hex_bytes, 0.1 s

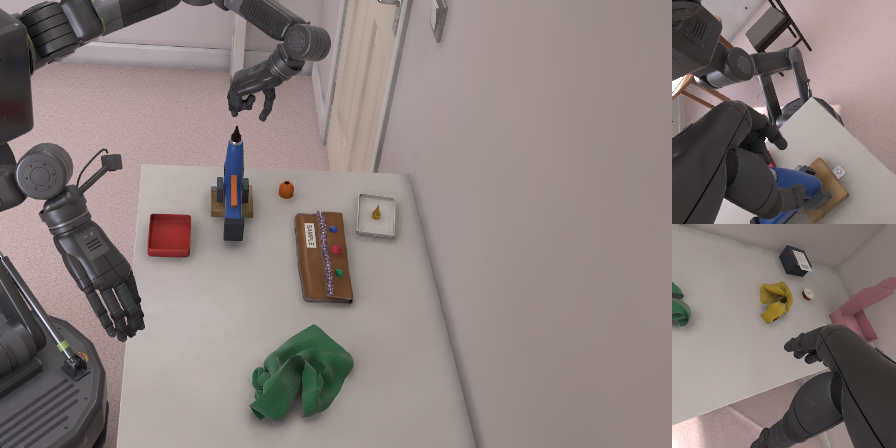R -204 1014 917, 0 100 0, 78 0 -63, 96, tips 15 -12 123, 21 106 124, 4 106 125, -13 107 122, -28 104 102. L -39 1106 1562, 0 100 -1, 100 0 -9, 27, tips 15 -18 124, 15 -76 126, 6 -44 74, -10 -40 66, -22 -39 59. Base. Camera 1316, 9 66 74, 99 -13 0

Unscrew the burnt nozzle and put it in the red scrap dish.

8008008008008008000008008008008008008008008008008008008008008008007347E67727FD7FF93CB8D800800800800800800800800800800800800800800800800800800
